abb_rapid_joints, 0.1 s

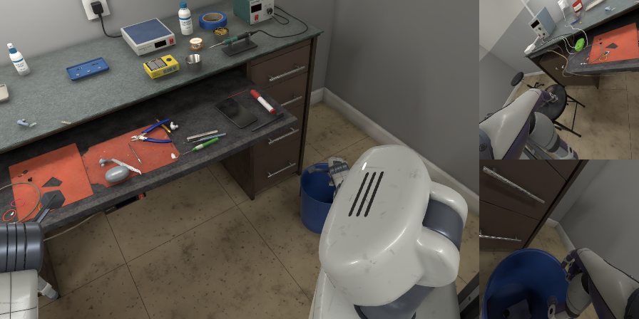R joints -10 30 66 43 2 -21 25, 112 -834 339, 1 -20 -98, 7 -98 20, 40, tips 15 9 115, 15 84 117, 7 44 74, -10 40 66, -21 39 59. L joints 94 23 -66 86 59 -97 55, 635 75 907, 0 0 -100, -100 0 0, 96, tips 15 12 123, 21 -106 124, 4 -106 125, -13 -107 122, -28 -104 102. Torso joints 428. Base. Camera 161 234 1503, 22 -66 -72, -96 -27 -5
T_ROB_R: MoveAbsJ [-9.9,29.7,66.3,42.8,2.3,-21.0,25.1], vmax, fine, tool0;
T_ROB_R: g_MoveTo 39.6;
T_ROB_R: Set_thumb [15.0,9.3,115.4];
T_ROB_R: Set_index [14.9,84.4,116.6];
T_ROB_R: Set_middle [6.5,43.5,74.0];
T_ROB_R: Set_ring [-9.5,40.0,65.7];
T_ROB_R: Set_little [-21.5,38.7,59.1];
T_ROB_L: MoveAbsJ [94.4,22.9,-65.9,85.9,59.4,-96.8,54.8], vmax, fine, tool0;
T_ROB_L: g_MoveTo 96.0;
T_ROB_L: Set_thumb [15.1,12.0,123.1];
T_ROB_L: Set_index [21.1,-105.7,124.2];
T_ROB_L: Set_middle [4.0,-106.2,125.3];
T_ROB_L: Set_ring [-12.5,-106.9,121.5];
T_ROB_L: Set_little [-28.1,-104.4,102.2];
Set_torso [427.7];
Set_base [0.0,0.0,0.0];

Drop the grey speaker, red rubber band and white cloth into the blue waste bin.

T_ROB_R: MoveAbsJ [-13.9,28.4,66.8,52.7,5.9,-28.4,24.4], vmax, fine, tool0;
T_ROB_R: Set_thumb [15.1,9.2,115.3];
T_ROB_R: Set_index [15.0,84.1,116.7];
T_ROB_R: Set_middle [6.6,43.5,74.1];
T_ROB_R: Set_ring [-9.6,40.1,65.4];
T_ROB_R: Set_little [-21.3,38.7,59.1];
Set_base [0.1,0.1,0.0];
